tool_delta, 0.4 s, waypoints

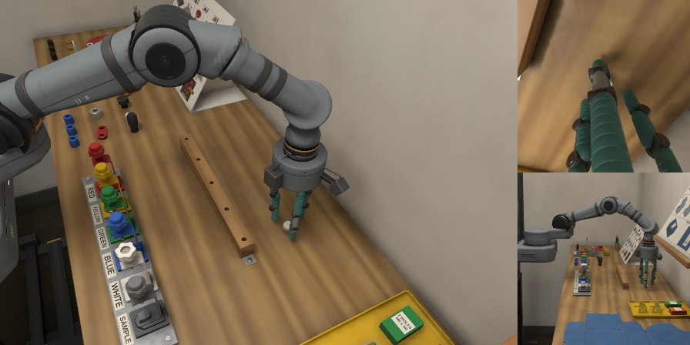R 93 639 528, 0 100 0, -14 0 99, 50. Base. Camera 672, 3 69 73, 100 -4 0

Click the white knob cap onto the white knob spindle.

R500500513500499500483 B500500500
